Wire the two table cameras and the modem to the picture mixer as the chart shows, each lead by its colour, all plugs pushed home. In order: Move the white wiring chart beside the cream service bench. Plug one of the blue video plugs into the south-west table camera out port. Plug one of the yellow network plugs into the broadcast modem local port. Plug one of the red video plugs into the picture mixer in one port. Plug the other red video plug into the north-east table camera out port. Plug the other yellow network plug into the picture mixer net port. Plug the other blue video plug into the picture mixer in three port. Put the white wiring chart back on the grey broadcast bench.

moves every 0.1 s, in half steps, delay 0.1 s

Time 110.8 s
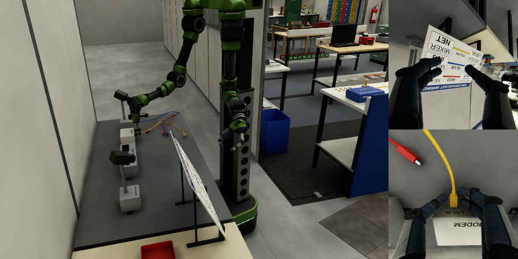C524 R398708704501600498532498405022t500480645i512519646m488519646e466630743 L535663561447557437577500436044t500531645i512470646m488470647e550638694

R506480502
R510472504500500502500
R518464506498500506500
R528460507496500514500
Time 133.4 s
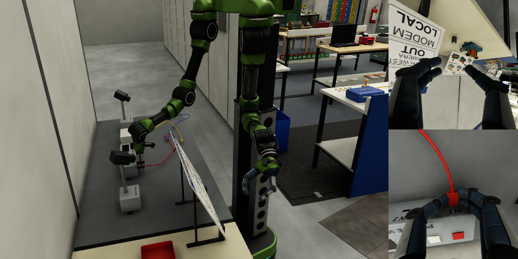C524 R421708599498600492520493402015t500484644i512515646m488516646e483628648 L550663471448557437577500436044t500531645i512470646m488470647e565638604

R506498502500502500500
hold
hold
Rt500513495i500490497m500489497
Rt500501500i500499500m500499500
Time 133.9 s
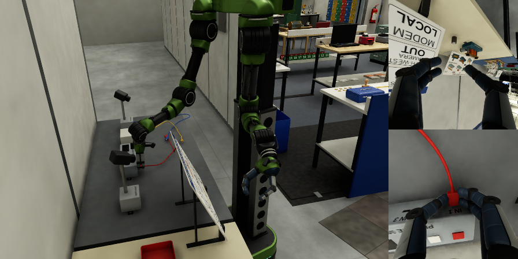C524 R422708599497600492519493402015t500484644i512516646m488516646e483629648 L550663471448557437577500436044t500531645i512470646m488470647e565638604

R504498502t500499500i500501500m500501500
Rt500498500i500503500m500503500
Rt500498499i500503499m500503499
hold
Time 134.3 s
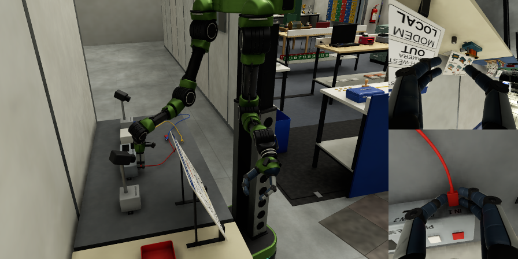C524 R422708599498600492519493402021t500481645i512518646m488518647e483629648 L550663471448557437577500436044t500531645i512470646m488470647e565638604

Rt500499500
Ri500501500m500501500
hold
hold
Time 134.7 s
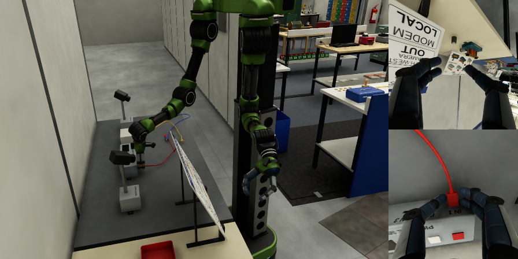C524 R422708599498600492519493402024t500479645i512520645m488520646e483628648 L550663471448557437577500436044t500531645i512470646m488470647e565638604

hold
R500498502
R500494502
R502486502
R506478504t500499500i500501501m500501501
R510470506500500502500
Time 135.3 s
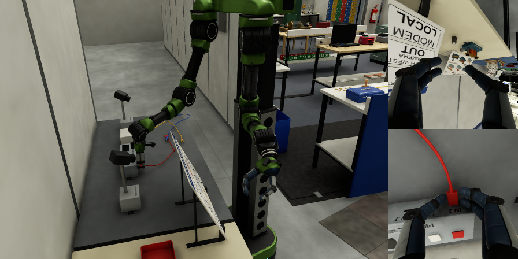C524 R422706599498600492519493402024t500479645i512520646m488520646e483629648 L550663471448557437577500436044t500531645i512470646m488470647e565638604

R516464506498500508500m500501500
R528460507496500514500t500499500i500501500m500501500
R540456509495500524500i500501500
R552452515493500532500
